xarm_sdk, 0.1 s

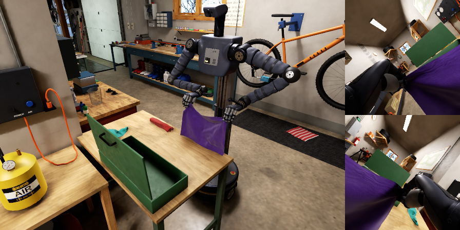R 356 -17 261, 69 2 -72, 72 3 69, 0, tips 18 40 124, 21 51 126, 7 46 125, -12 47 122, -28 49 109. L 354 319 277, 69 5 -72, -72 2 -69, 0, tips 15 -43 124, 23 -53 126, 3 -48 124, -13 -47 122, -28 -49 110. Base. Camera 1371 953 926, -59 -66 -46, -74 68 -2
right.set_servo_cartesian([355.9, -17.4, 261.1, 136.1, 0.0, 92.0])
right.set_gripper_position(0)
right.move_thumb(17.8, 40.0, 124.5)
right.move_index(21.4, 50.9, 125.8)
right.move_middle(7.1, 46.2, 124.9)
right.move_ring(-12.4, 47.1, 121.9)
right.move_little(-27.6, 48.7, 109.1)
left.set_servo_cartesian([354.5, 319.4, 277.1, -136.2, 2.7, -89.1])
left.set_gripper_position(0)
left.move_thumb(15.0, -43.4, 124.2)
left.move_index(22.9, -52.6, 126.4)
left.move_middle(3.4, -47.5, 124.4)
left.move_ring(-12.9, -47.1, 121.6)
left.move_little(-27.9, -49.1, 109.7)
base.move(0.0, 0.0, 0.0)

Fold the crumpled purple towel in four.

right.set_servo_cartesian([357.4, -16.7, 257.0, 136.3, 0.2, 92.0])
right.move_thumb(19.4, 71.9, 108.2)
right.move_index(19.1, 31.5, 116.7)
right.move_middle(4.7, 37.9, 119.9)
right.move_ring(-12.4, 47.0, 121.9)
right.move_little(-27.6, 49.6, 109.0)
left.set_servo_cartesian([356.7, 319.4, 273.4, -136.2, 2.7, -89.1])
left.move_thumb(19.1, -72.8, 108.7)
left.move_index(18.6, -30.5, 115.9)
left.move_middle(4.5, -41.4, 121.2)
left.move_ring(-12.8, -47.5, 121.6)
